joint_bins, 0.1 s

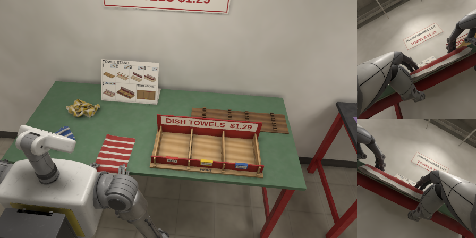R joints -7 23 -44 85 -126 -48 147, 470 -80 -25, 88 21 -42, 43 0 91, 70, tips 12 8 134, 25 94 136, 6 94 135, -11 43 71. L joints 29 31 -104 84 -77 -94 137, 463 72 -25, 89 -20 -42, -42 0 -91, 69, tips 12 -8 134, 25 -94 135, 7 -94 135, -11 -43 71. Torso joints 765. Base. Camera -454 -491 1363, 71 7 -70, 11 -99 1

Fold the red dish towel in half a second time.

128 128 128 128 128 128 128 171 128 128 128 128 128 128 129 127 128 128 128 128 128 128 128 128 128 128 128 171 128 128 128 128 128 128 128 128 128 128 128 128 128 128 128 128
